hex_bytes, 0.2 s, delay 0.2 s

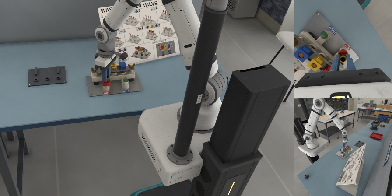R -112 818 1075, 0 100 0, -36 0 -93, 20. Base. Camera 893, 6 65 76, 100 -9 0

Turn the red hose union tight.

800800800800800800AD6800800800
